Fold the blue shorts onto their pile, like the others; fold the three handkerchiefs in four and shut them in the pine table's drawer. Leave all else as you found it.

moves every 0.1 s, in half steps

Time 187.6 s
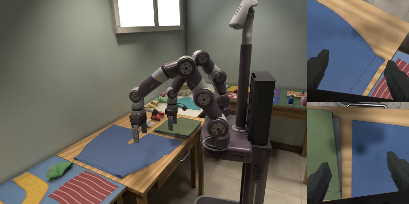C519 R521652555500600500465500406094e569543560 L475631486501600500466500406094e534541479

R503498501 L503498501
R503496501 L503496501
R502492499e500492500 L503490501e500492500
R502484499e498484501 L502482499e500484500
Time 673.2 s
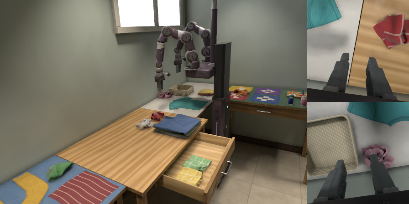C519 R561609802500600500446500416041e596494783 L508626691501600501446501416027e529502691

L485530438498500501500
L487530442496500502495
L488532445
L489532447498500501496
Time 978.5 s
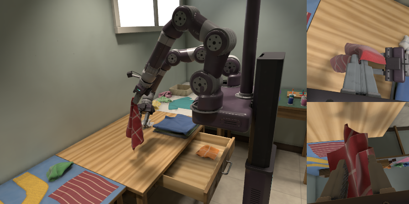C519 R472631523474567430594500465035e528538549 L469590508454582534542486589002e533491459

R498506487498502501500
R500504491
hold
R502500499
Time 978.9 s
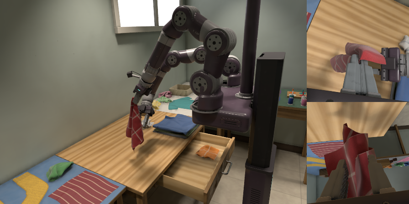C519 R471633521473566430593499464035e528540548 L469590508454582534542486589002e533491459

hold
hold
R502498499501500502479
R501500497501500502465
hold
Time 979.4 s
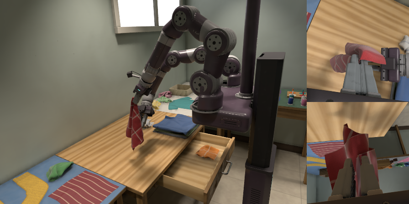C519 R471633521473566430593500464006e528540548 L469590508454582534542486589002e533491459

hold
hold
hold
hold
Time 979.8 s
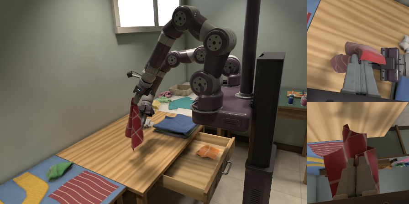C519 R471633520473566430593500464006e527540548 L469590508454582534542486589002e533491459

hold
hold
hold
hold
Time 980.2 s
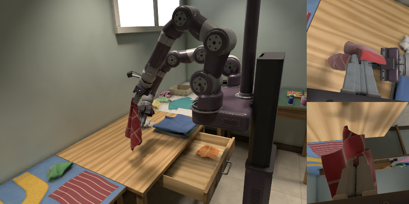C519 R471633520473566430593500464006e528540548 L469590508454582534542486589002e533491459

hold
hold
hold
hold
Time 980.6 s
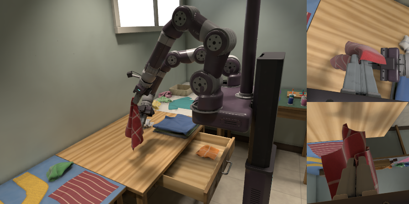C519 R471633521473566430593500464006e527540548 L469590508454582534542486589002e533491459

hold
hold
hold
hold
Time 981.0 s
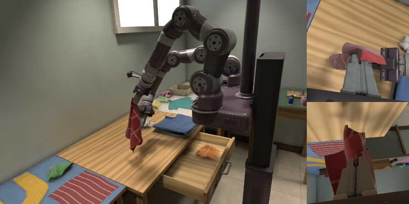C519 R471633520473566430593500464006e527540548 L469590508454582534542486589002e533491459

R502498499500500500500
hold
hold
hold
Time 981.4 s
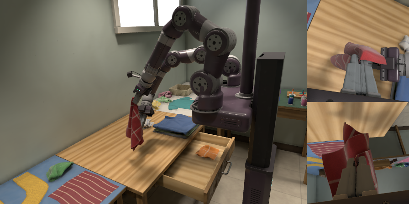C519 R471633520473566430593500465006e527540548 L469590508454582534542486589002e533491459

hold
hold
R503500501
hold
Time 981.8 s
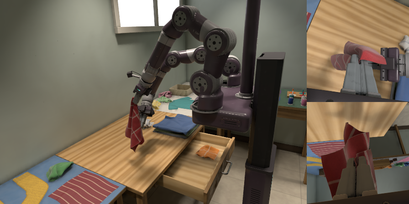C519 R471633520473566430594500465006e527540548 L469590508454582534542486589002e533491459

hold
R506496504504502498500 L502500499500496496500
R511496508507502496500 L500502500501490493500
R513494512512502496500 L497504499501484488500
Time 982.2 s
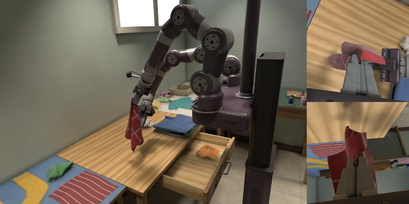C519 R472633521474568431593500464006e528539548 L469590508456583533539485591002e531490460

R516492514513502496500 L499504498501480484500
R517492516515502495500 L498506496500478482500
R517492516515502495500 L496506497500480482500
R513490513513502494500 L497506499501482484500
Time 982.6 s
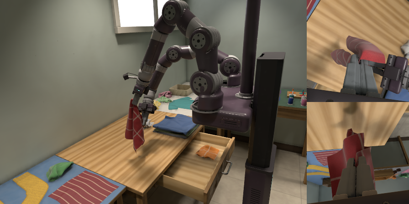C519 R475631525475576440592501462006e529532547 L468592507462589527522481596002e522484467

R512492510511502495500 L496504500501484488500
R510492511509502496500 L496502500500486491500
R513492512511502495500 L497504499499486489500
R513490513515502495500 L497504499501482484500
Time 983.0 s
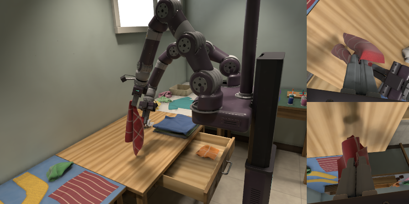C519 R477630528477581446592500460006e530527546 L467593507467592522509480598002e517483471

R514490515517502494500 L497506499501478484500
R513488516518502491500 L498508501500476487500
R513488516520504490500 L496508502499474489500
R512486519520504490500 L496508502499474489500
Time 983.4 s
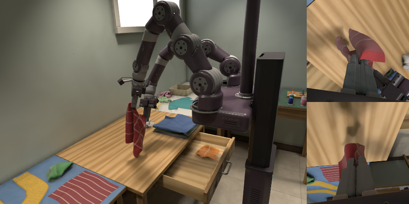C519 R479628531481589458591500458005e532521544 L466595507474595517489480597002e514485472

R512486519520504490500 L496508500497474490500
R511484517520504490500 L496508500497474490500
R509482518520504490500 L496510500498474492500
R511484517520504490500 L497512499498474492500
